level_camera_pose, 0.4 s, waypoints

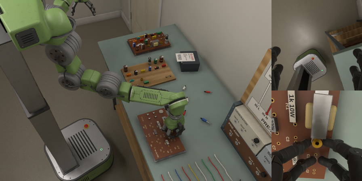R 182 1081 601, 3 100 -7, 91 0 42, 19, tips 18 -17 146, 18 18 146, -18 9 143, -18 -9 144. L -367 933 1464, 0 100 0, 100 0 -2, 126, tips 18 74 147, 18 -74 147, -18 -74 147, -18 74 147. Base. Camera 1124, -1 77 63, 100 1 0
R546770400503600493591500542019t500500500i500500500m500500500r500500500 L408733616500600500600500498126t500500500i500500500m500500500r500500500 B500500500

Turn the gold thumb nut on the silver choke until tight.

R547770402507600496560499580000t501504500i500495499m500501501r500500501
